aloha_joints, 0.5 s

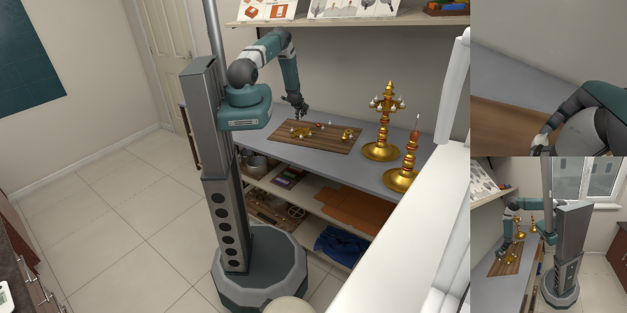R joints -67 75 89 -25 29, 275 571 81, -22 23 -95, 72 70 1, 7, tips 15 31 124, 16 60 125, 7 45 65. Torso joints 810. Base. Camera 244 -1036 865, -21 82 -53, 98 15 -15
[-1.162, 1.313, 1.545, -0.431, 0.500, 0.07, 0.015, 0.031, 0.124, 0.016, 0.060, 0.125, 0.007, 0.045, 0.065, 0.810, 0.000, 0.000, 0.000]

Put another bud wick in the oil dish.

[-1.151, 1.299, 1.580, -0.444, 0.493, 0.00, 0.016, 0.036, 0.123, 0.017, 0.055, 0.124, 0.007, 0.045, 0.065, 0.810, 0.000, 0.000, 0.000]
